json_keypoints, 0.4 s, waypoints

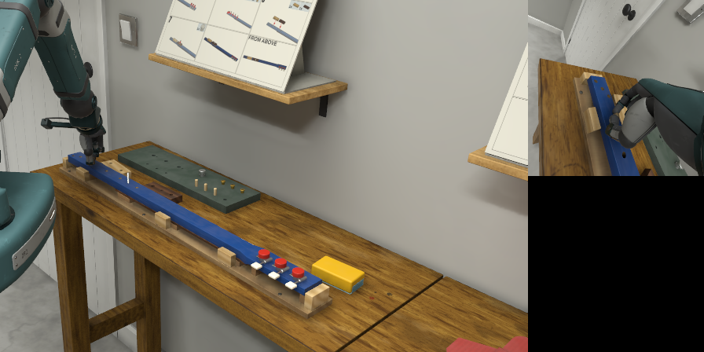R 91 642 921, 1 5 -100, 6 100 5, 0, tips 18 35 106, 19 54 108, 7 45 63. Base. Camera 486 -856 1547, 3 92 -39, 100 -1 5
{"arm": {"points": [89.7, 636.5, 1040.8, 90.5, 632.1, 920.5, 91.7, 652.1, 921.4], "thumb": [17.6, 35.4, 106.0], "index": [19.1, 53.8, 108.1], "middle": [6.8, 44.9, 62.9]}, "base": [0.0, 0.0, 0.000]}

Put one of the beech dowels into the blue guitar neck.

{"arm": {"points": [89.7, 636.6, 1040.9, 90.3, 630.2, 920.5, 91.7, 654.0, 921.6], "thumb": [17.7, 31.2, 106.2], "index": [19.1, 58.2, 108.1], "middle": [6.8, 44.9, 62.8]}}
